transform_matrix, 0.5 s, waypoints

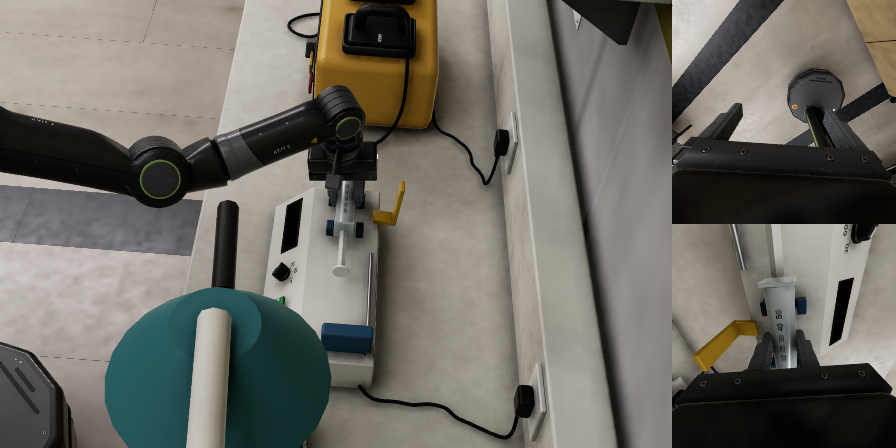R 662 -534 130, 14 -1 -99, -71 70 -11, 29. L 311 320 277, 0 0 -100, 0 -100 0, 110. Camera -152 -1336 1301, 48 48 -73, 75 -66 5
right matrix: -0.694 -0.707 0.138 0.662 -0.715 0.699 -0.010 -0.534 -0.090 -0.105 -0.990 0.130; gripper: 0.029
left matrix: 1.000 0.000 -0.002 0.311 0.000 -1.000 0.001 0.320 -0.002 -0.001 -1.000 0.277; gripper: 0.110

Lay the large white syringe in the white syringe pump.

right matrix: -0.693 -0.707 0.139 0.662 -0.715 0.699 -0.011 -0.535 -0.090 -0.107 -0.990 0.096; gripper: 0.000
left matrix: 1.000 0.000 -0.001 0.311 0.000 -1.000 0.000 0.319 -0.001 0.000 -1.000 0.277
